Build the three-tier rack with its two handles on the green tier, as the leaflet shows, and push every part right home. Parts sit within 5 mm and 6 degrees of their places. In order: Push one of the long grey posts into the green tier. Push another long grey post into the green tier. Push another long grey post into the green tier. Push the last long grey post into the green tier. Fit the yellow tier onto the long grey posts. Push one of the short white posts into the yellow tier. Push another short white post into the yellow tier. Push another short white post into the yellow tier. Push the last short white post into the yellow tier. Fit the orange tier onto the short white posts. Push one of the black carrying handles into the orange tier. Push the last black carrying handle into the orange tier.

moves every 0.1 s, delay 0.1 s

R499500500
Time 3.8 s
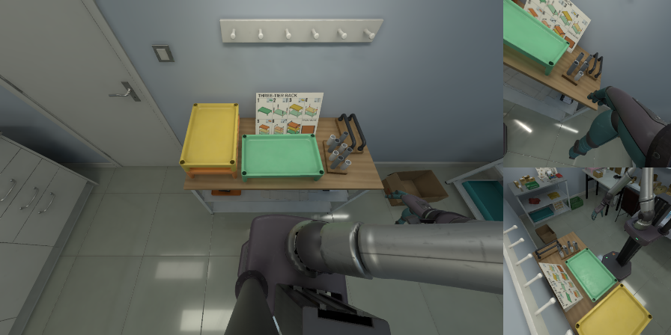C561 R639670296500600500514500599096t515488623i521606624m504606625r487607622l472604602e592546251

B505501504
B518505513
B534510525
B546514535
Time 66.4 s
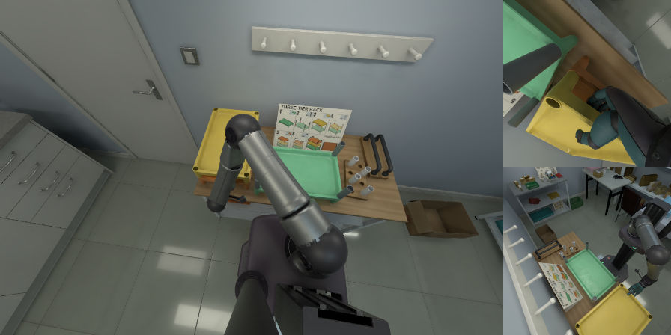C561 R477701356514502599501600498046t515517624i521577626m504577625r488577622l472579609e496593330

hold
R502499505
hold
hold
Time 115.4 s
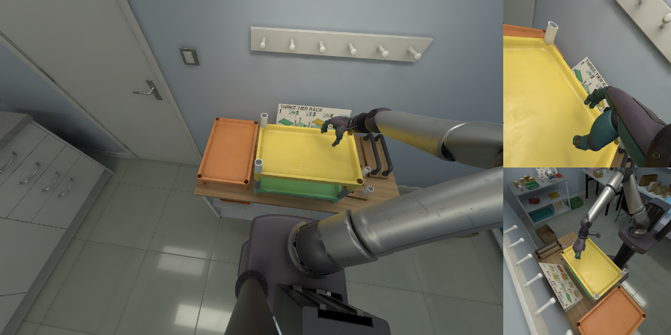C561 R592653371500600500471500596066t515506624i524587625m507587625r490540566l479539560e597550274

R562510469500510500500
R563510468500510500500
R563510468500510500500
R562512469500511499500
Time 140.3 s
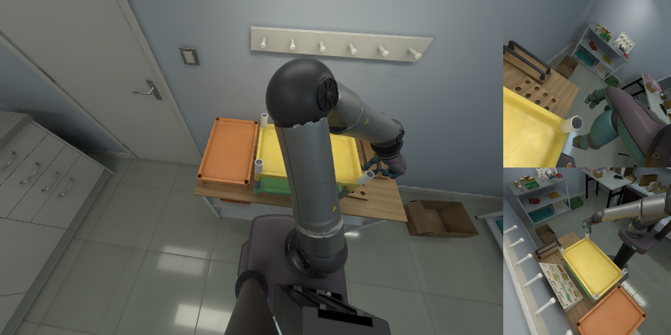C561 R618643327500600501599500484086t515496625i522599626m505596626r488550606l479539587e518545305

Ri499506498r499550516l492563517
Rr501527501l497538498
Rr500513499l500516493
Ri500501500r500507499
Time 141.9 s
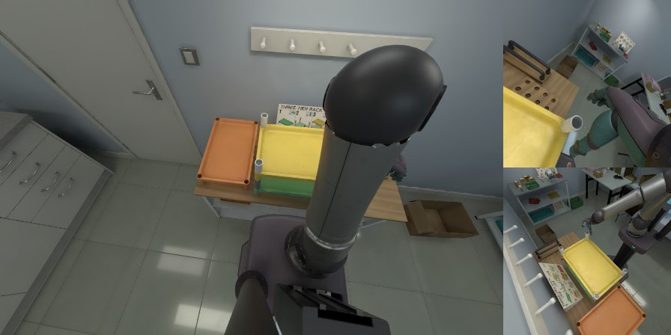C561 R616642327500600501599500484082t515499624i521594626m504598625r487598622l472598605e535534287

R448489504493492497500t500512500i500489500m500488500r500488500l500493503e493491461
R435490505488486494500t500512500i500488500m500488500r500488500l500491503
R428492506483481492500t500506500i500494500m500488500r500488500l500490502
R428492506478475492500t500504500i500495500m500495500r500495500l500492501
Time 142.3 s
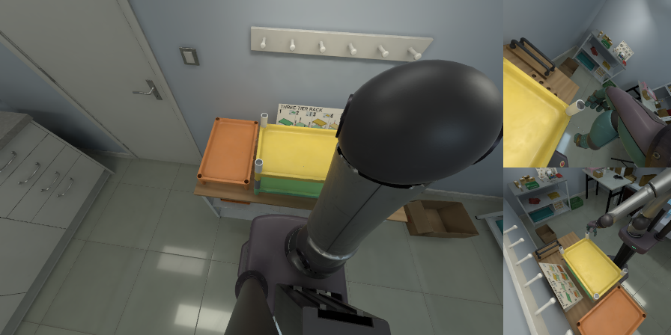C561 R598639329506599490600494497055t515513624i521581625m504584625r487584622l472588609e533531274

R431493507475471492500t500503500m500495500r500495500l500495500
R435495506473469493500i500497500m500500499l500496500
R439496506473468493500t500502500m500497500
R443496505473467494500t500504500i500497500
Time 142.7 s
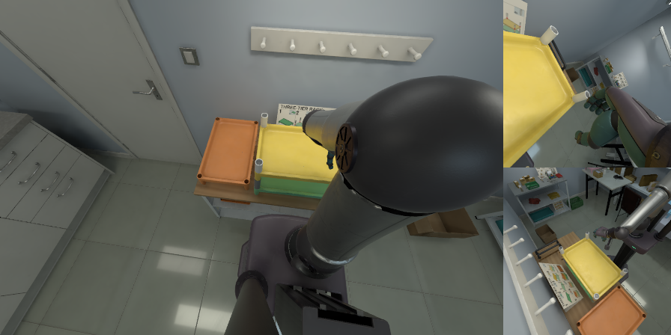C561 R576636330523591467594489533050t515515624i521578625m504580625r487579622l472582609e530530271

R446496504473466495500t500501500i501500500
R448496503474465495500t500499500i500501500
R448497503475465496500t500498500i500501500
R447497502476464496500t500499500
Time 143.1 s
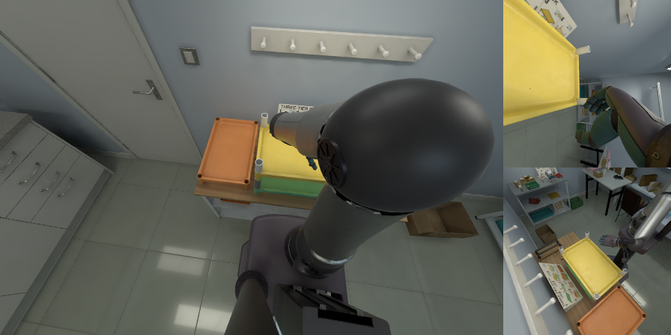C561 R559634331545577454572499569048t515515624i521578625m504578625r487579622l472581609e527531271

R446496502477464496500
R446496501478463495500
R445496500480463495500
R445496499481463494500
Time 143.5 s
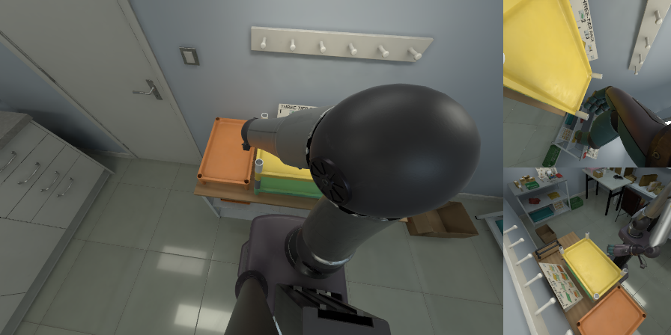C561 R541633333567562460538517591048t515515624i521578625m504578625r487579622l472581609e525531270

R444497499482462493500
R444499499483461491500
R444501499485461490500
R444503498487461488500
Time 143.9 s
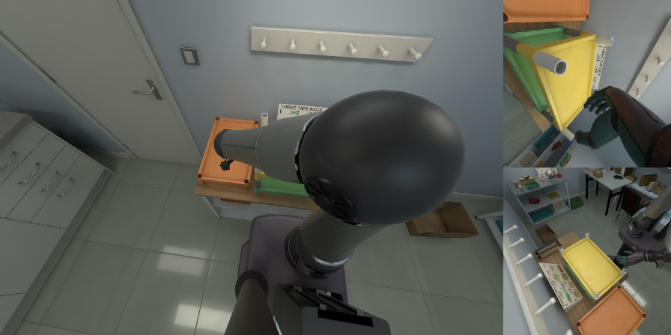C561 R523632334586549484499534594048t515515624i521578625m504578625r487579622l472581609e522532269

R444505497488462487500
R445508497489462485500e475507498
R448512497490462483500e471509498
R456522497491462481500
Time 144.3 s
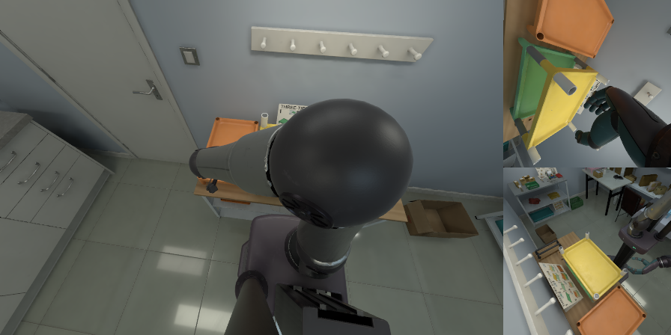C561 R505633335593533518467549580048t515515624i521578625m504578625r487579622l472581609e514534269

R466536496492463480500
R476548496493464478500
R481554496493465476500
R483556497493466475500
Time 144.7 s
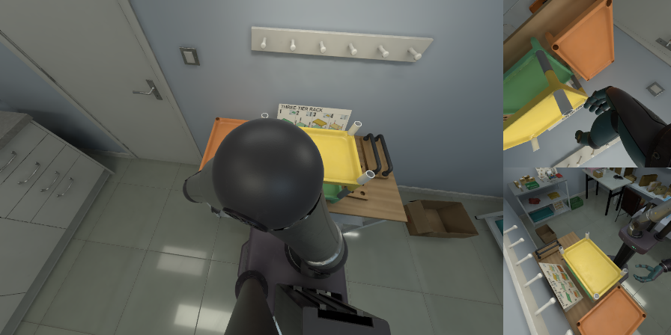C561 R494646335583514554452566558048t515515624i521578625m504578625r487579622l472581609e500541270

R484556497492467474500
R485556497491469473500
R485556497491470471500
R484558498490471471500
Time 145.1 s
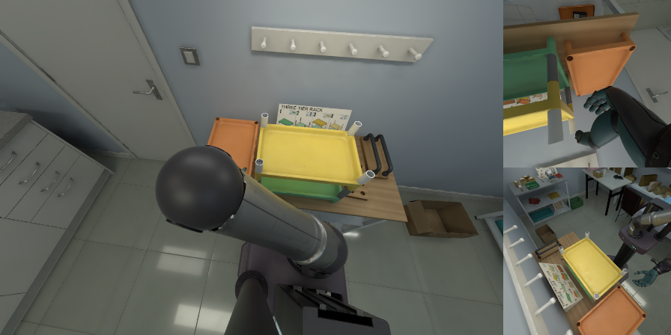C561 R488664335560497580460585534048t515515624i521578625m504578625r487579622l472581609e482555272

R482560498488471471500
R481563499487473472500
R480565500487476474500
R481567500488480478500
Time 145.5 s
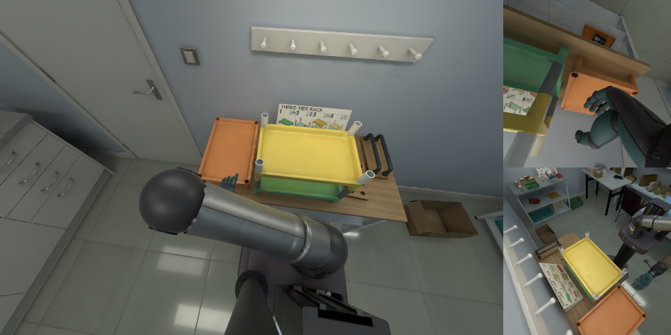C561 R480685336530494595483598512048t515515624i521578625m504578625r487579622l472581609e469572274

R483569500489484483500
R487569500491488488500
R492568500494493492500
R496560500497496496500
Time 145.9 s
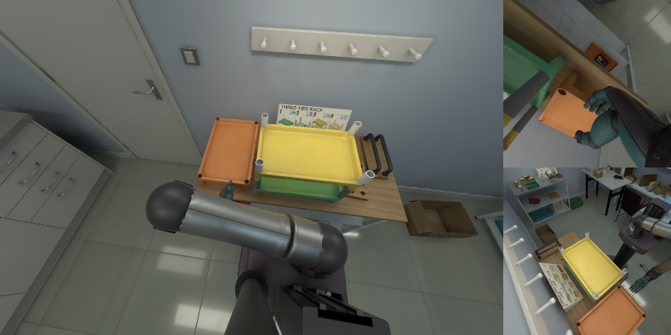C561 R474708336515500599500600500048t515515624i521578625m504578625r487579622l472581609e461592277

R499547500
R501531500
R501516499
hold
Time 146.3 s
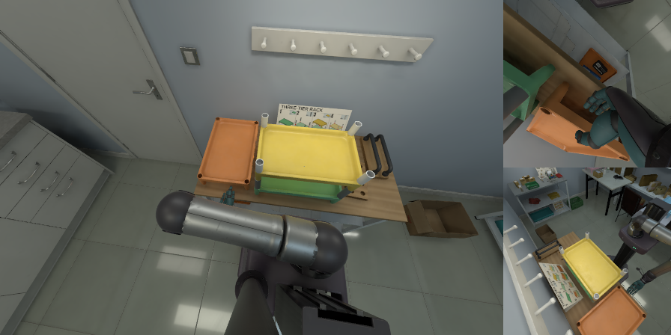C561 R474721336513501599501600499048t515515624i521578625m504578625r487579622l472581609e458605278

hold
R501499500
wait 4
R501499500
hold
hold
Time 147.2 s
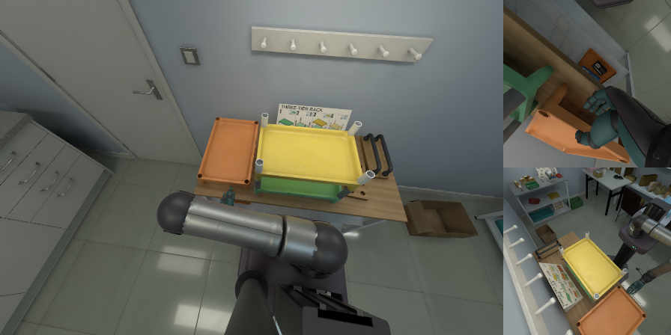C561 R474721336513501599501600499048t515515624i521578625m504578625r487579622l472581609e458605278

R503500510t500503500i500499500m500499500r500499500l500498500
R504500520t501509499i500495500m500497500
R506500528t500504500i500498500m500499500
R506500531t500499500i500499500
R506499531i500502500
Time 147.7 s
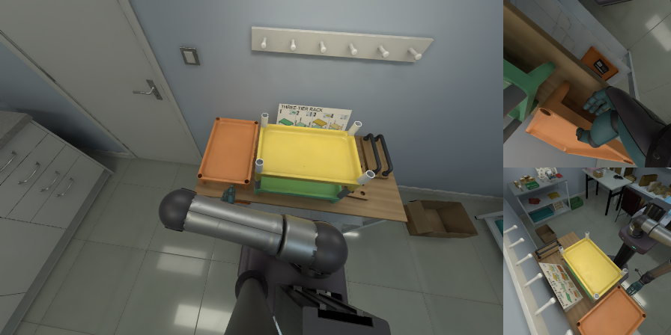C561 R475722342514501599501600499040t515521624i521575625m504577625r487578622l472579609e459606282

R505499531
R505499530
R505500530t500499500
R505500526
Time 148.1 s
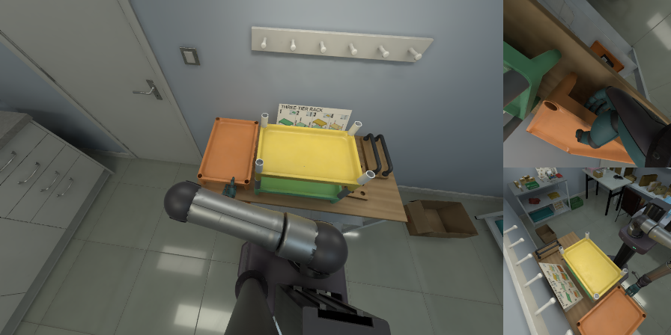C561 R476721353514501599501600499045t515517624i521577625m504577625r487578622l472579609e461607287

R504499521
R503499512
hold
hold
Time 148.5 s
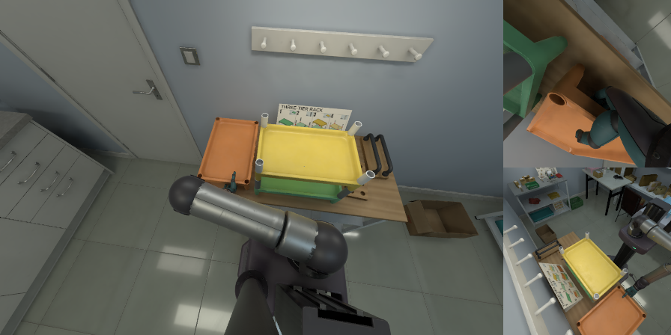C561 R477721359514501599501600499045t515517624i521577625m504577625r487578622l472579609e461607290

hold
Rt500505500i500495500m500495500r500495500l500495500
hold
Ri500495500m500495500r500495500l500495500
Rt500504500i500495500m500495500r500495500l500495500
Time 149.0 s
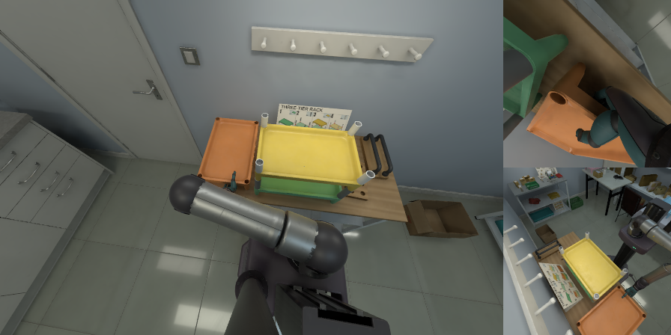C561 R477721360513501599501600499037t515521624i521573625m504573625r488574622l472575609e462607290

Rt500504500i500495500m500495500r500495500l500495500
Ri500495500m500495500r500495500l501495500
Rt500504500i500495500m500495500r500495500l501495500
Rt500504500i500495500m500495500r500495500l500495500
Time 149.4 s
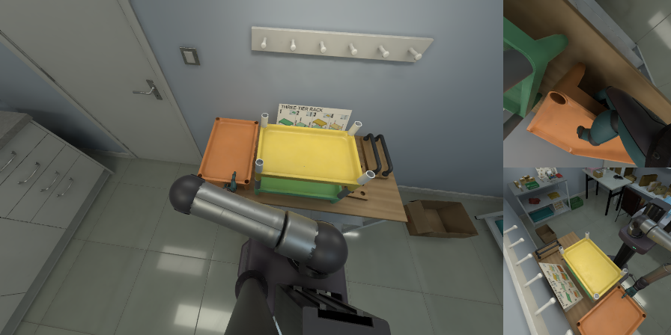C561 R477721360513501599501600499028t515525624i521567625m504567625r488568622l472569609e462607290

Rt500504500i500495500m500495500r500495500l500495500
Rt500504500i500500499m500500499r500494500l500495500
Rt500504500i500501500r500494500l500495500
Rt500504500r500500499l500495500
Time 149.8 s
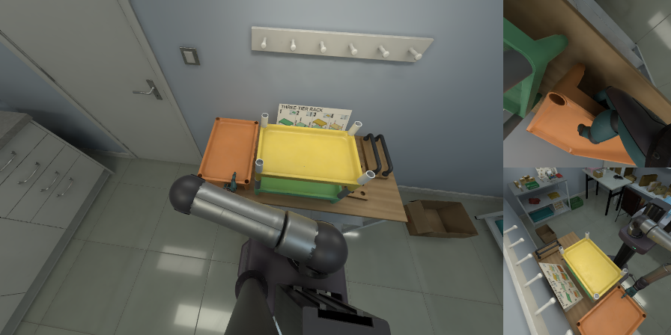C561 R477722359513501599501600499020t515529624i521564625m504564625r487563622l472563609e462607290

Rt500505500i500501500m500501500l500499500
Rt500505500r500501499l500501500
Rt500505500
Rt500505500
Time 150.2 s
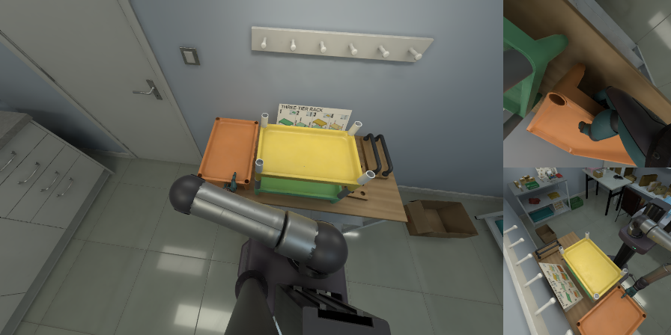C561 R477722360513501599501600499016t515535624i521566625m504565625r487564622l472563610e462607290

Rt500504500
Rt500504500
Rt500504500
Rt500506498i500497500m500499500
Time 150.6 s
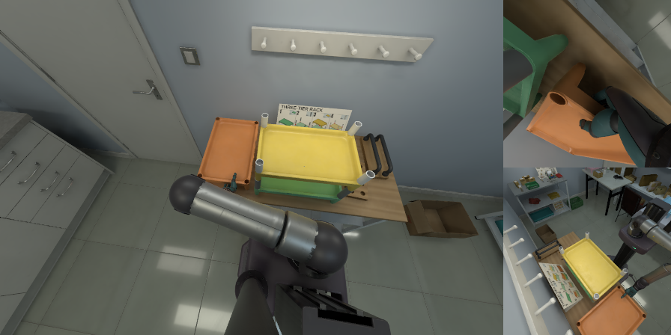C561 R477722360513501599501600499012t515539625i521566625m504566625r487564622l472564610e462607290

Rt502521490i499489496m500494498r501497499
Rt505534480i499481493m501490496r501494498l501498499
Rt505533479i499478491m501488495r501492498l501497499
Rt504525485l501496499
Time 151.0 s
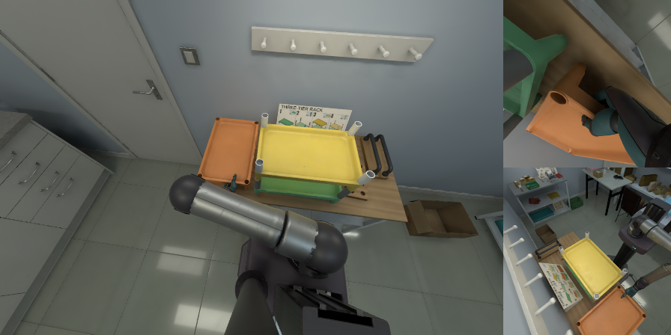C561 R477722360513502599501600498000t516550620i521564624m504564624r488564621l472564609e462607290

Rt503524486r500493498
Rr500492497
Rt503524486
hold
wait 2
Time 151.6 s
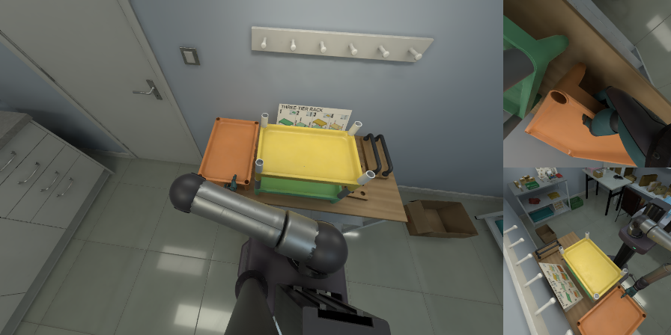C561 R477722359513503599502600496000t516550620i520563624m505563624r487563621l472563609e462606290

Rt503523487
R500498499
hold
hold
Rt503522488l500501500
hold
hold
Rl501500500
hold
Rl501498500
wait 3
R501490499
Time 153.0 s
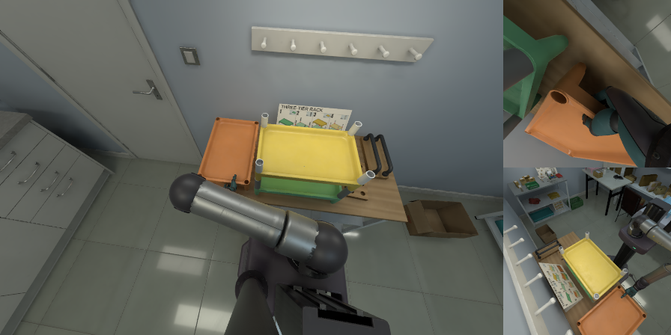C561 R477722359513503599501600497000t516550620i520563624m505563624r487563621l473564609e462606290

R501482499
R500474499
R501471499
R501465499
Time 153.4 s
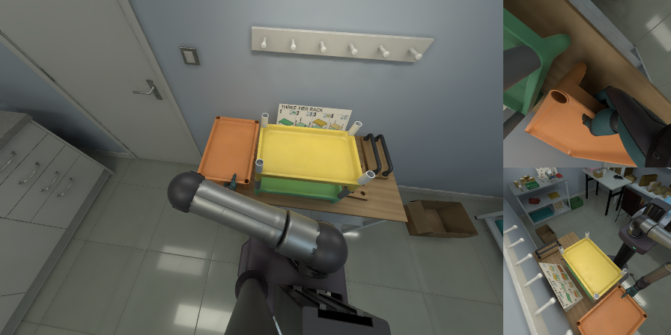C561 R477716359513504599501600496000t516550620i520563624m505563624r487563621l473564609e463600290

R501458500
R501448500
R501441500
R501437499
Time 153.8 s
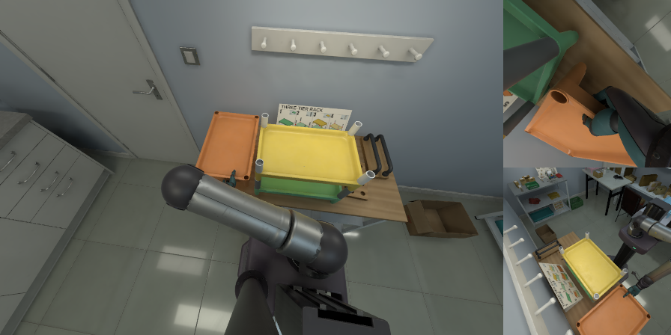C561 R477703359513504599501600496000t516550620i520563624m505563624r487563621l473564609e466585287

R501435499
R501434499
R500434499
R500435499
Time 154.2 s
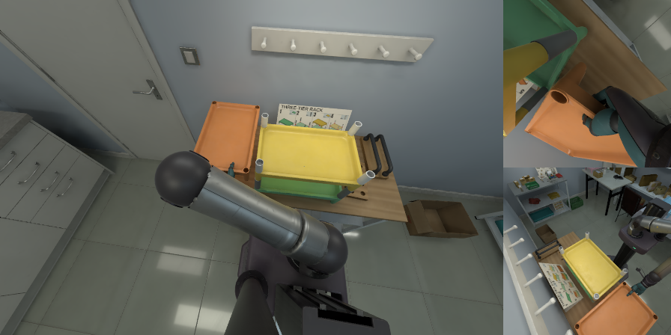C561 R477681359513504599501600496000t516550620i520563624m505563624r487563621l473564609e476565283

R500435500
R501435500
R501434500
R502434499
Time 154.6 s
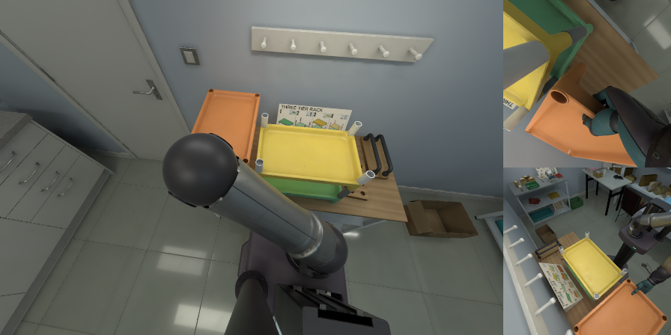C561 R477660359513504599501600496000t516550620i520563624m505563624r487563621l473564609e490549278

R502434497503502500500
R501433494503505500500
R499433491503510500500
R496439488503516500500
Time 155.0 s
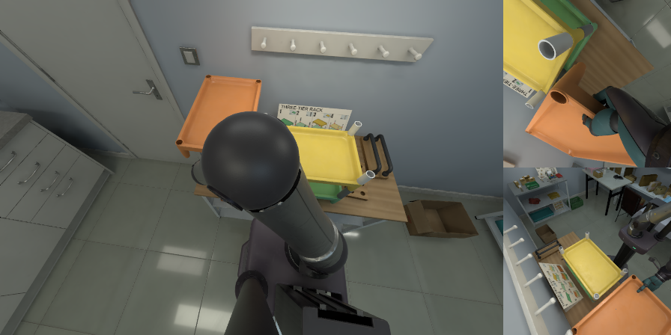C561 R477639359516504599501600496000t516550620i520563624m505563624r487563621l473564609e507538273

R495450486502522500500
R496467484502525500500
R498481485502527500500
R501491488502527500500
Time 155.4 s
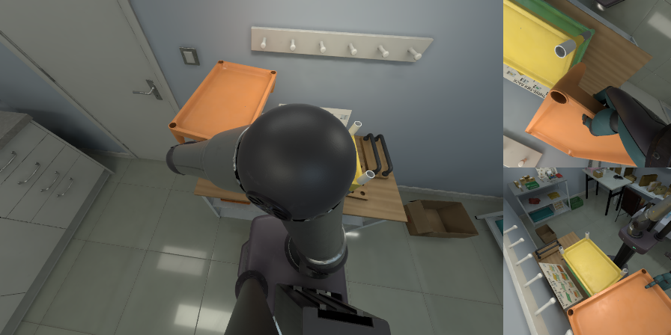C561 R477624354539505592500600495000t516550620i520563624m505563624r487563621l473563609e508537272

R503495492502527500500
R505496496503527500500
R507496499503527499500
R509496502503527499500
